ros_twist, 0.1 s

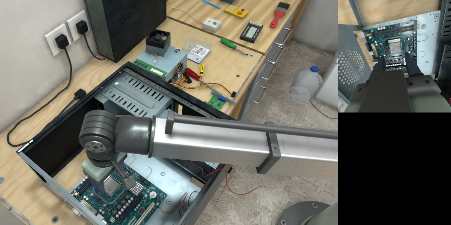R 510 -786 100, 4 -7 -100, -100 6 -5, 56. Camera 673 -500 759, -51 -33 -79, -55 84 1

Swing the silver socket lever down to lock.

twist: {linear: {x: -0.009, y: -0.011, z: 0.214}, angular: {x: -0.88, y: -0.52, z: 0.00}}
gripper: {position: 0.087}
